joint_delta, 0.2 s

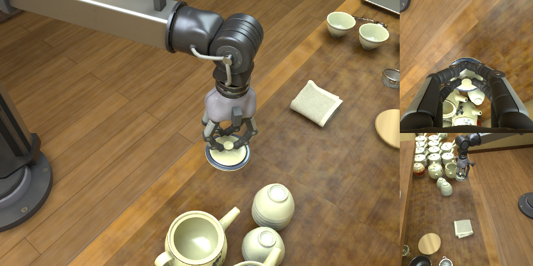R joints -63 300 300 0 -90 -32, 546 959 156, 0 0 -100, -9 100 0, 0, tips 18 -7 146, 18 6 146, -18 17 146, -18 -17 146. Torso joints 932. Camera 1017 854 791, -61 6 -79, 9 100 1

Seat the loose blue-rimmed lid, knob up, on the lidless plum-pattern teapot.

R526500500500500433500t500503499i500495498m500496499r500504499
